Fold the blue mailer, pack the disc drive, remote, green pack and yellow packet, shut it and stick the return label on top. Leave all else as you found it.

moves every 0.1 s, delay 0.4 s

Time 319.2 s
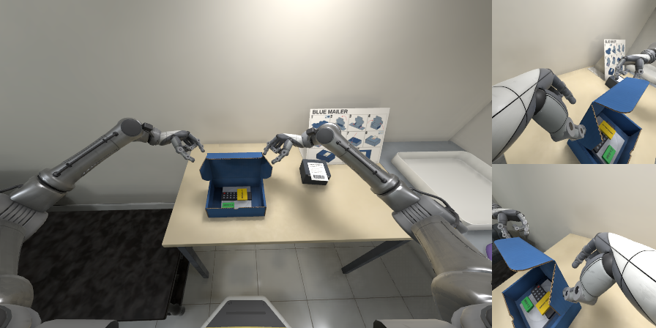C545 R523614378435568465454501589027t514521634i517581636m507547580r489543571e614599299 L449609376566567467458497409029t513481634i517419636m506453580r490457572e365584291 E500545

R498499497499500499500 L507505496r500500501
R498499497 L507506495
R498499497 L507506495
R495500495499500500500 L509503494
R491500491 L511500494
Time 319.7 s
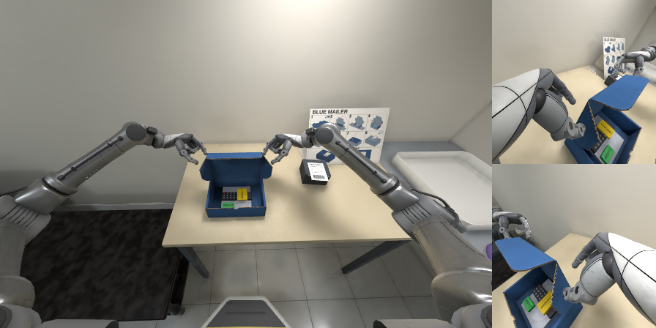C545 R522614377435567465454502589027t514521634i517581636m507547580r489543571e613599299 L452612375566567467458497409027t514479634i516420636m507453580r490457571e365586291 E500545

R488499490 L511499494
R487499490 L511499494
R488499491501500501500 L510500494501500500500
R489500491503501501500i500499500 L509500493503499499500t500499500
R493501487507502502500t500501500 L507501488507497498500
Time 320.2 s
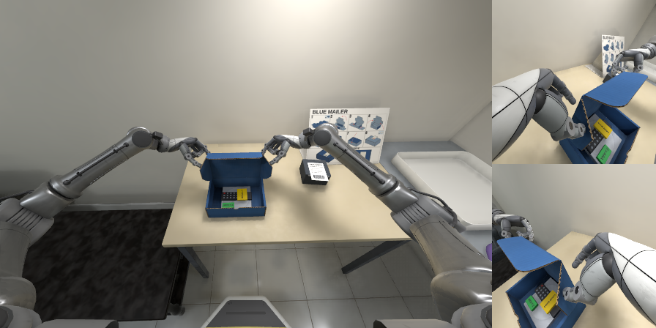C545 R520615375436567464454504589027t514521634i517581636m507547580r489543571e613599299 L456614373566567467458497409027t514479634i517420635m507453580r490457572e366588290 E500545

R497503481512503504500 L503503482511496497500
R500504478515503506500 L501504478514498495500t500498500
R501506478515501506500 L501506478516500495500
R501508480515499506500 L501508480517501495500
R501510481516499506500 L501509481516501495500
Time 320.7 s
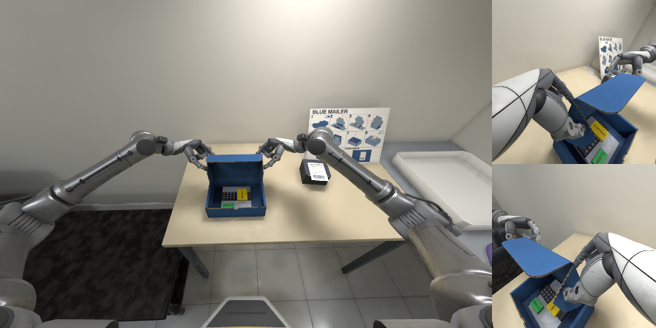C545 R514615370434568468455498589027t514521634i517580636m507547580r489543571e613603296 L461615369567568472459502409027t514479634i517420635m507453580r490457572e366590287 E500545

R501511481516499505500i499500500 L501511481516501495500
R501512482516498505500 L501513481516502496500i500502500
R501514482516497505500 L501514482516503496500t500500499
R501514484515497505500i500499500 L501514484515503496500
R501510490510498504500 L500510490510502497500
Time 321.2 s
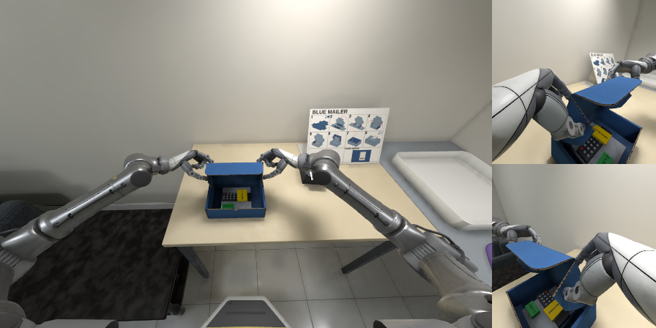C545 R514618361427568489458469585027t514521634i517580636m507547580r489543571e616615279 L461618360573568492462531413026t514478634i516419635m507453580r490457572e362599272 E500545

L500504496504501499500
Ri500498499 Lt500495500i500506499r500500499
R500500499500500500500 L501500499t500493500i500508499m500500497r500500497
Rt500501501 Lt500494500
Rt500502501 Lt500495499i501508499m500500497r500500497
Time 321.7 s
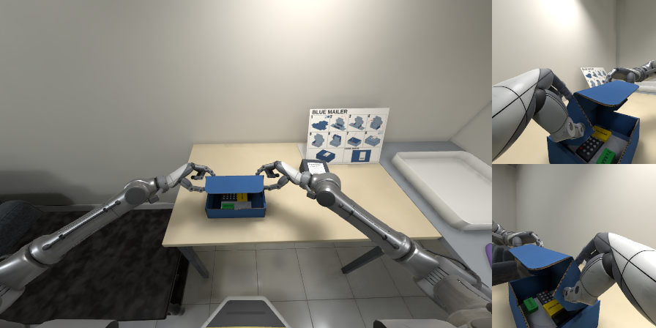C545 R514624354422563503458444572027t514521634i516581636m507547580r489543571e619618268 L461624353578562507462556427027t514479633i516419635m507453580r490457572e361605261 E500545

Ri500499500 Lt500495499m500500497r500500497
Ri500500501 Lt500495499i501507499m500500497r500500497
Rt500502499 Lt499497500m500500497r500500497
Lt499499500i500505499m500500497r500499498
Lt499501500i501504500m500499498
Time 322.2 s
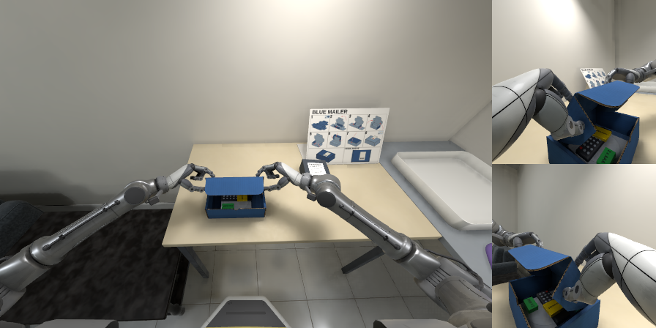C545 R514625354422562503458444571027t514521635i516580635m507547580r489543571e619618267 L461625353578562507461556427021t514475634i516421635m507453577r490457569e361605260 E500545

R500497499497498496500 L500497498497502504500t498501500i500503500m500499500
R500494499492495490500 L500494498492505509500t498502500i500502500m500500502r500500501
R500492499489494487500 L499493498489506512500t499501500m500500503r500500502
R500492498489494487500t500502499 L499493499488506513500t499500500i500501500m500500503r500500503
R501492498489493487500 L499493498488507513500t499500500
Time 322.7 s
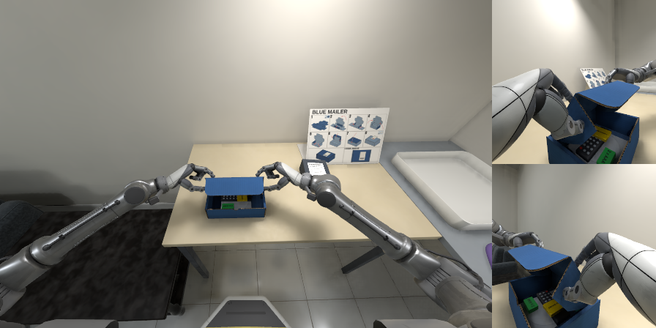C545 R514625354422562503458444571027t514521634i516580636m507547580r489543571e619618267 L461625353578562507461556427020t515473634i516422635m507453572r490456565e361605260 E500545

R501492498489493487500t500500499i500499499 L500492497488507513500t499500500i500501500m500500502r500500502
R500493498489494487500t500499500 L500493498488505513500t500499500m500500502
R499494498488496487500t499498501 L500493499487503512500t500501500i500500499m500500502r500501504
R500493498487499487500t499497501i500501500 L500493498486501511500t499505500i500496500m500500502
R500493498486501488500 L501493498486499511500t500502500i500499500m500500502
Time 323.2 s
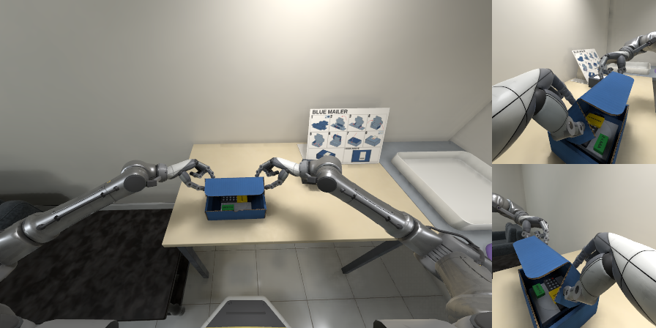C545 R515623352438576482441468574025t514523634i516581636m507547580r489543571e622607280 L460622351563576485444532424024t514476634i516421635m507453576r490456567e358592272 E500545

R499494498486502488500t500496500i501503500 L502494499486498512500t499504500i500496500m500500502
R499495499487502488500t500499500i501500500 L502494499486498512500t500501500i500499500m500500502
R499495499487503488500t500496500i501503500 L502494499486497511500t499505500i500496500
R499494498487504488500t500499500i500501500 L502495498486496511500t500502500i501499500
R498495497489506487500t499496500i500504500 L503495497488494512500t499504500i500496500
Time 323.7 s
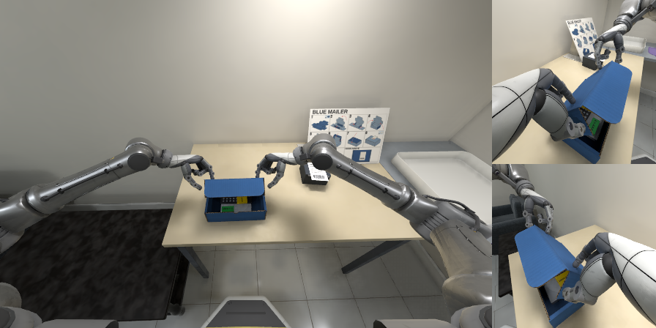C545 R515620351456582462433498574028t514520634i516582635m507547580r489543571e620595295 L460620350546581465437502423027t514479634i516418635m507453578r490457571e360581285 E500545

R497495496491508487500t500499500i500501500 L504495497490492512500t500501500i500498500
R496495496492510488500t499495500i500504500 L504495496492490512500t499504500i500495500
R496496496493511489500i500503500 L505495496493489511500t499505500
R496497496496513491500i500503500 L505497497496487509500t499504500i500497500
R496499496499516493500t500500499i499501500 L505499497499484507500t500499500i500499500
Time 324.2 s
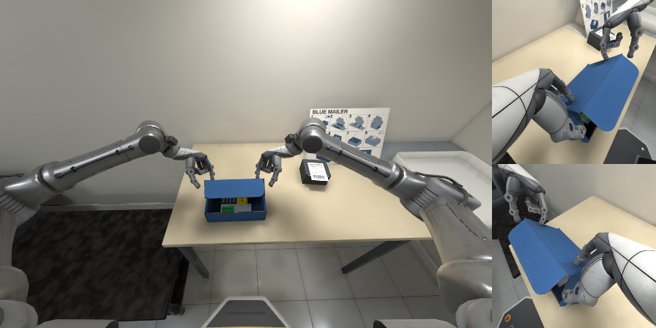C545 R515617350472577443444535575035t513517634i517587635m507547580r489543571e615586306 L460617348531577444447465422034t513483634i516413635m507453580r490457572e365574296 E500545

R496500496501517494500i500498500 L505499496500483506500t500499500i500501500
R496501496501517495500t500511499i500486499m500500499r500500499 L505500496501483505500t501489499i501512499m500500498r500500498
R496501496502516496500t501525497i502472497m500500496r500500497 L505501496502484504500t502476496i502526497m500500496r500500497
R496501496504515497500t503535492i504463491 L505501496504485503500t503465492i503536492r500500497
R497502495509511498500t499495501i499506501m500499500r500500499 L504502496509489502500t499506501i499496501m500501500r500500499
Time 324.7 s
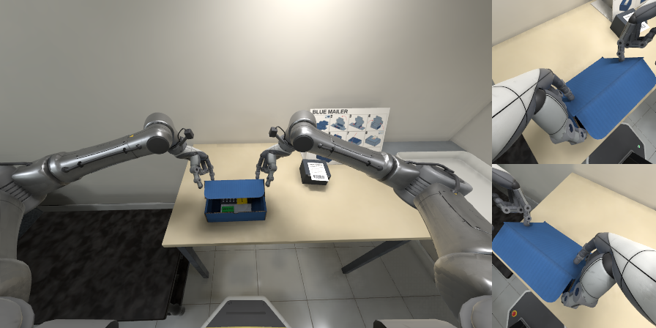C545 R513616348471576442471551581041t512512634i517592635m507547580r489543571e611581311 L462616347531577444475449418041t512488634i516408635m507453580r490457572e367570301 E500545

R499505495514506500500t497484502i497521504m500500502r500500503 L502504495514494501500t497516502i498481503m500500502r500500502
R500505496517503501500t496475504i497528505 L501506495516497500500t496524503i498475504r500500503
R500505495518501501500t499493501i499508501m500500502 L501505495518499500500t499506501i499497501m500499502
R500505494518501501500t500499500i500499500m500500502 L501505494519499500500t500499500i500503500
R500506494519501501500t500503500i500495500 L501506494519499500500t501495500m500500501e497523482
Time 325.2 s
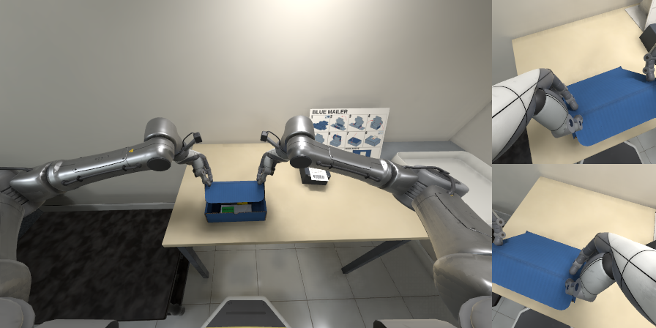C545 R511616348462581456497547588002t516535631i519561630m507547576r489543568e611583311 L465616347539581457501453412004t516465631i519437631m507453577r490457569e367572300 E500545

R500507494519500501500t500502500 L501507494519499500500
R500509494519500501500t500500499 L501509494519500500500t500499500i500502500
R500510494519500501500t500498499i500496499 L501511494519500500500t500499500i500503500
R501510494519500501500t500506499i501491498m500500499r500500499 L500511494519500500500t500494499i501508499m500500499r500500498
R501511494519500501500t500507500i501492499m500500498r500500498 L500512494519500500500t500493499m500500498
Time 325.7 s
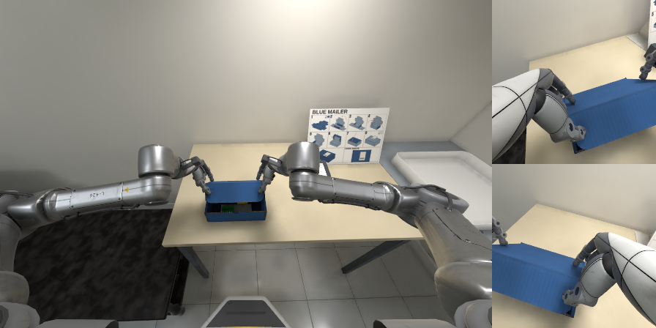C545 R511619347460590485502517599035t513515634i516586636m507547580r489543572e614593303 L465619346541591487506483402033t513484634i516417636m507453580r490457571e364582291 E500545

R501512494519500501500t500508500i500494500m500500497r500500497 L500512494519500501500t500492499i500507499m500500497r500500497e503530468
R500513494519499501500t500507500i500496500 L500514494519500501500t500493499i500505499e504528466
R500515493519499501500t500507499i500495499m500500498e502522468 L500515493519501500500t500493500e505528463
R500516492518500501500t500507499i500495499e501520469 L500516493518501500500t500493500i500503500e506526463
R501516492516500501500t500507499r500501499e500518470 L500516493516500500500t500493499i500503500m500500499r500499499e508523466
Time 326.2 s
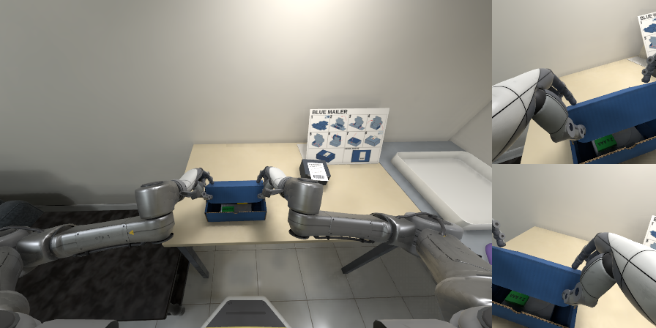C545 R511624346459589517502482598029t513517634i517578635m507547580r489543571e615607290 L465623345541589519507518402028t513482634i517422635m507453579r490457570e364599277 E500545

R500516493513499500500t500502500i499507501m500500502r500500501 L501517492513500500500t500498500i499494501m500500501r500500501e508520469
R500517493511500500500t500502501m500500503r500500503 L501517492511500500500m500500503r500500503e508517473
R500512495508500500500m500500504 L501513495508500500500m500500504e506511481
R500506497t501503500m500500504 Lm500500504e503505492
Rt501504500m500499503 Lt501497500m500501504
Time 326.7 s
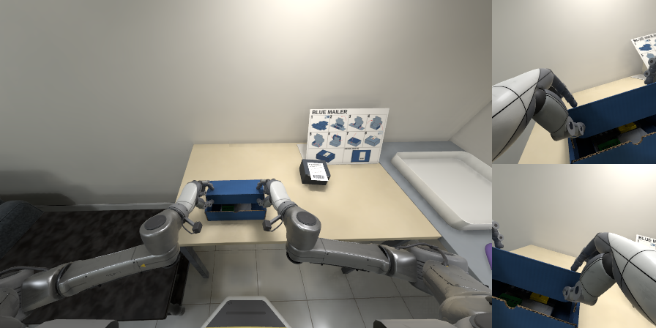C545 R511631343457577548503448586021t514522634i517570634m507547576r489544568e615618274 L465630342541577549506551415021t514477634i517429634m507452576r490456568e366612259 E500545

Rm500500501 L500501500t500497500m500501501
Rt500501500i500498500m500500499 Lt500497500i500502500m500500499
Lt501493499i501506499m500500497r500500499
R500500500499500500500t500499499i500500501 L500500500499500501500t500495499r500500498
R500500499494499500500t500498499 L500500499494501501500t500499500i500502500m500500501r500500499
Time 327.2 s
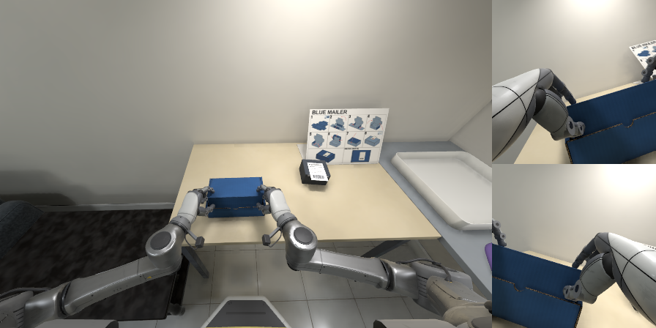C545 R511635342457571556502439579023t514524634i516579635m507547581r489544571e615622268 L465635341541571558507561421024t514477634i516421635m507453581r490456571e369617251 E500545

R501500498490499499500 L500499498490501500500t500501500i500499500r500500501
R501499497488499498500t499496500i500503499 L500500497488501500500t500502500i500498500
R500499497487499498500t500499500i501500499 L500500497487501501500t500501500i499500500m500500501
R500500497487499499500t499496500i500503499 L500500496486501501500t500501500i499500500
R500499497487499499500t499498500i500501500 L500500496487501501500t500503500i500499500
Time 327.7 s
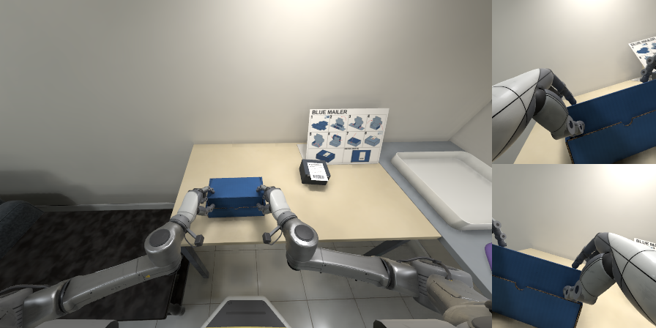C545 R511636341457574551502444583025t514523634i516580636m507547580r489544571e615621268 L465636340541574553505556417021t514475634i517422635m507453580r490456570e368616253 E500545

R500499496487498498500t499495500i500505500e502486520 L500500496487500501500t499506500i500495500
R500501496488498498500t500498500i500502500e502486519 L500501496488500501500t499503500i500499500
R500504497492499499500t499495500i500504500e501492511 L500504496492501501500t499504500i500498500
R500507498496500499500i500503500 L500507497496501501500t499506500i500495500m500500499
R501510497i500502500 L500510497i500495500
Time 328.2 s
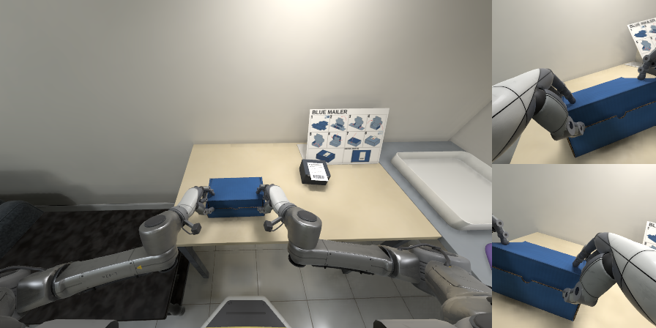C545 R511636339457585531499466594031t513519634i516584635m507547580r489544571e616617275 L465636338541585533504535406027t514478634i516417636m507453581r490456571e365610261 E500545

R501511496 L500512497499500500500i500495500
R500512497 L501512497e502503497
R500512497 L501511497e501503498
R500508497 L500507498i500501500
Ri500498500
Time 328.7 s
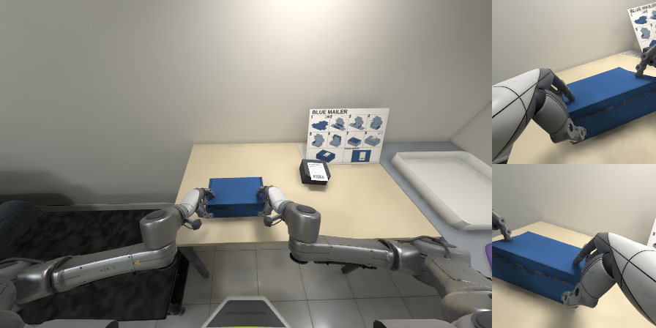C545 R511641338459589521497476597039t513513634i517590635m507547580r489544571e617614279 L465640336540589524503525403038t513486634i516410636m507453580r490456571e364607265 E500545

Ri500497500 Li500502500
Li500503500
hold
Ri500496500
R502496500 L499497499i499503499
R505488501 L496489500
